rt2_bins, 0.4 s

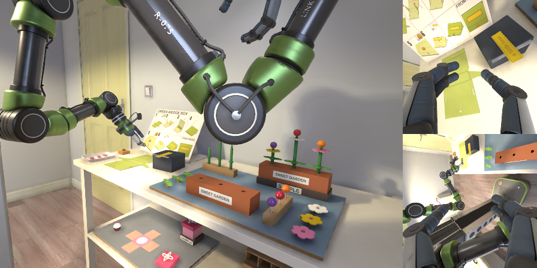R 354 -300 1285, -8 76 -65, 13 -64 -76, 79, tips 0 -49 146, 12 47 147, -12 47 147. L 451 321 902, 73 22 -64, -16 -87 -47, 40, tips 0 29 146, 12 -28 147, -12 -28 147. Camera -75 -640 1114, 68 71 -16, 72 -69 3

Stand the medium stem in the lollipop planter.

0 156 100 80 117 127 46 94 128 128 128 128 128 128 128 128 128 172 67 121 100 89 129 173 128 128 128 128 128 128 128 128 128
